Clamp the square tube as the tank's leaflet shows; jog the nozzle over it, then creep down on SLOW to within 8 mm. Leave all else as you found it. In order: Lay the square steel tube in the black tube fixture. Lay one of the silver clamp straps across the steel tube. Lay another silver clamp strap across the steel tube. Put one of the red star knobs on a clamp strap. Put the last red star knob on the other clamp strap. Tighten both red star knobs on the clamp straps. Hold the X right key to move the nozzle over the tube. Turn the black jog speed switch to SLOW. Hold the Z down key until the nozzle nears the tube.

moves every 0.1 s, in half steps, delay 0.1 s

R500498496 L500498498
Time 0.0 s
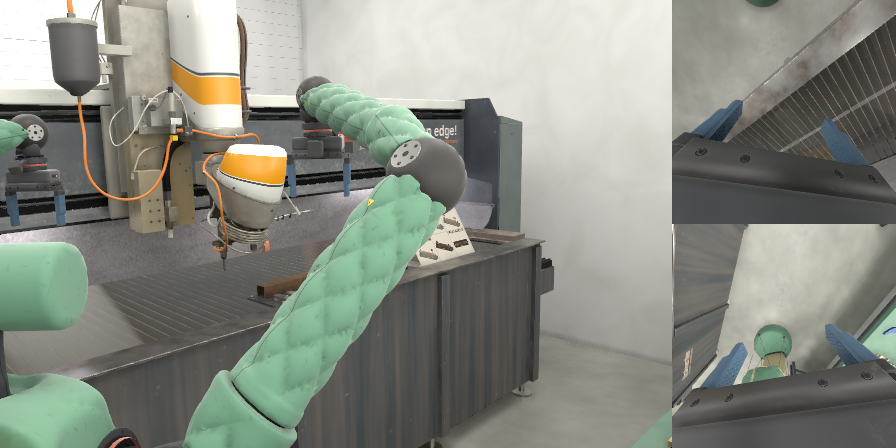C509 R490532573500600500599500484110e532514459 L320547594500600500401500516110e245519495

R494516490502504498500e514516512
R484542478506510496500e540540509
R477566467510516494500e554554503 L502496496
R473580463512520494500e556558501
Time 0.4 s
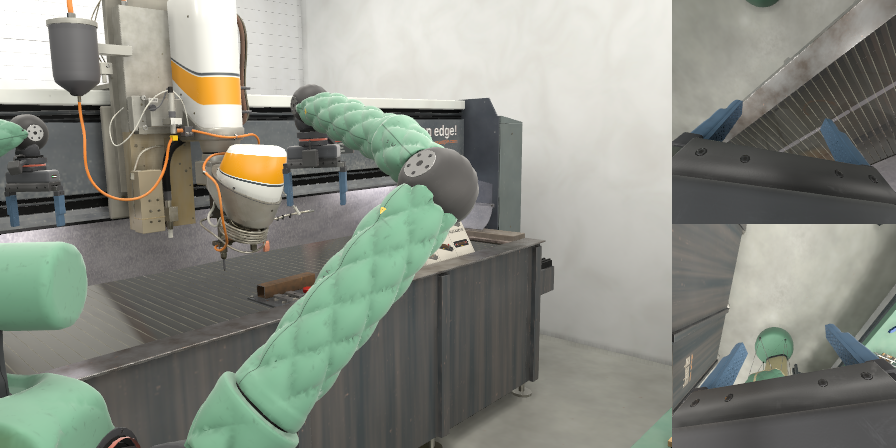C509 R487541570503600504597498477110e540521458 L320547594500600500401500516110e245519495

R471580461514524492500e546548495
R467584459516528490500e536538491
R467580461518528490500e532538499
R469578463518528490500e524530501
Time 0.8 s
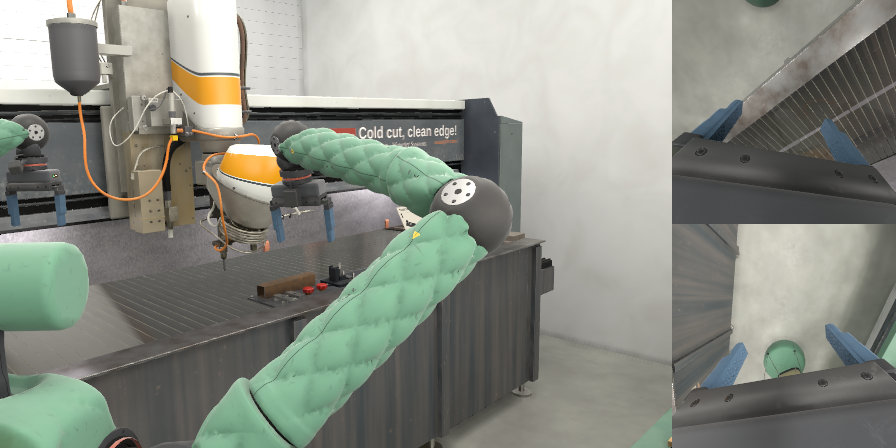C509 R480560562512598515591495458110e549530455 L320547594500600500401500516110e245518495

R471578463516530490500e522532508
R471576463516530490500e518530514
R473578463516528490500e508514510
R471578459518528490500e496498508
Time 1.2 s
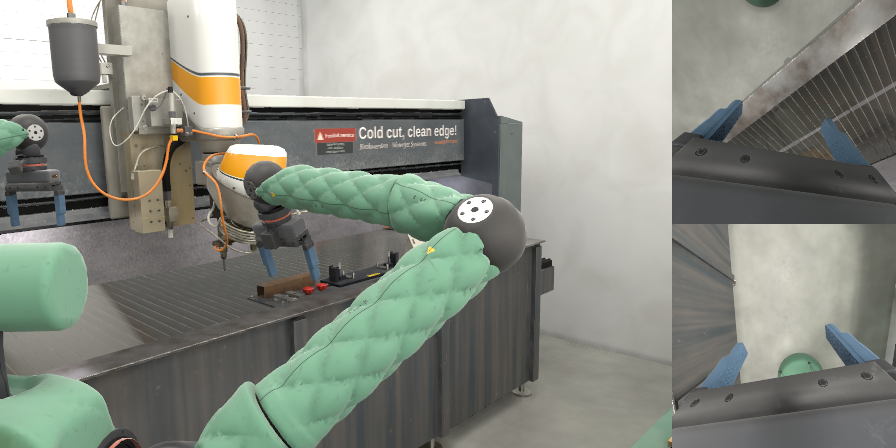C509 R474578554524594523578495438110e552535455 L320547594500600500401500516110e245519495

R467582457516528490500e496498518
R467584457514526492500e499516538
R471574463512520494500e497516542
R477564469510516496500e491504534
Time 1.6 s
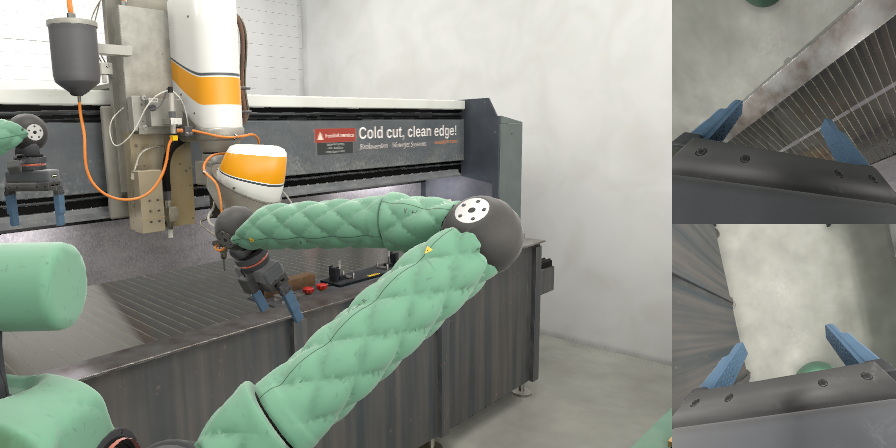C509 R467596545535589529565499424110e552536459 L320547594500600500401500516110e245519495

R484542478506510496500e489496524
R494516488
R498500494
hold
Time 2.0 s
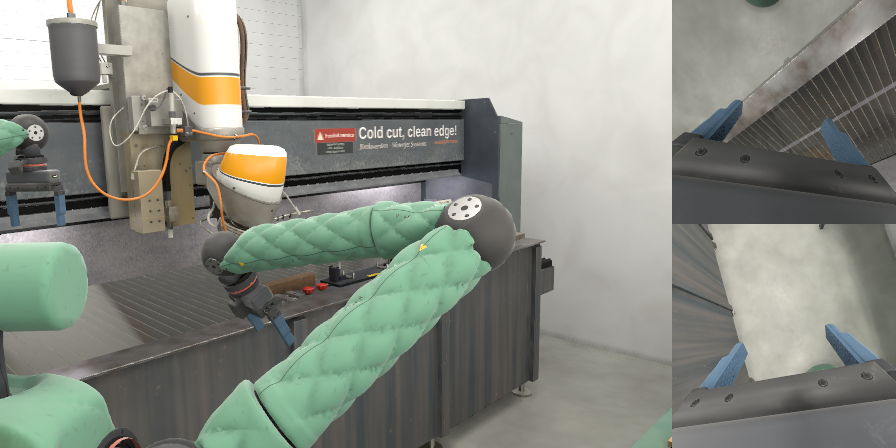C509 R465602543538588530561500421110e551536461 L320547594500600500401500516110e245519495

hold
hold
hold
R502496496
hold
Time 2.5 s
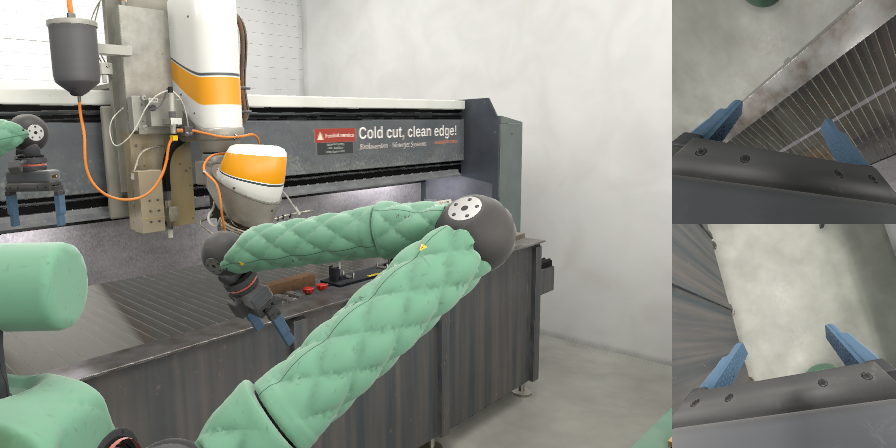C509 R465601543538588529561500421110e551536461 L320547594500600500401500516110e245519495

hold
hold
hold
B503497503
B508492507
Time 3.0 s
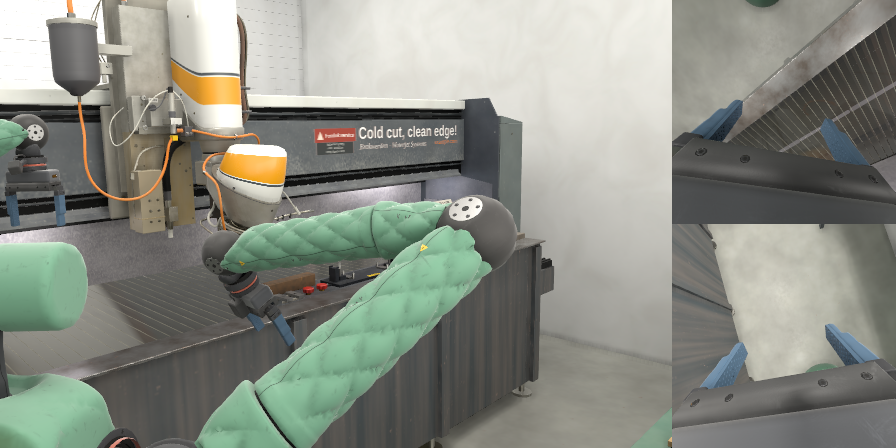C509 R465601543538588530562500421110e551536462 L320547594500600500401500515110e245519495

B513487511
B518482515
R504500500 B522478520
B527473524
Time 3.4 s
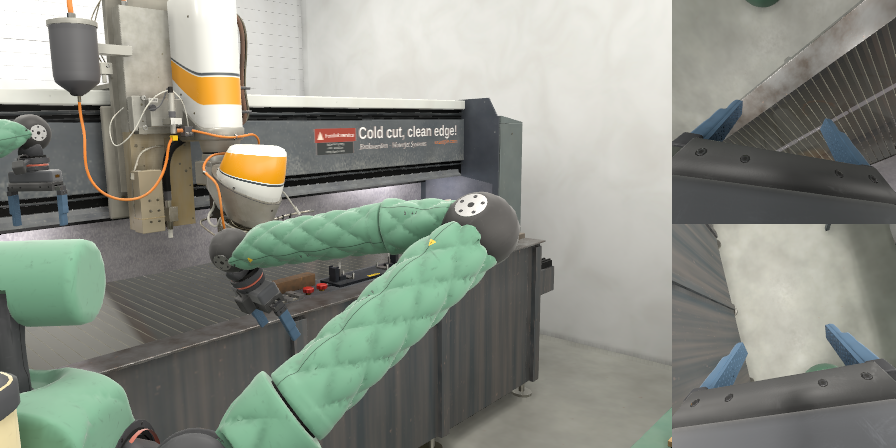C509 R468601553537588531565500424110e557536476 L321547597500600500401500511110e251518495

B532469527
B535467531
B538464533
B541461535
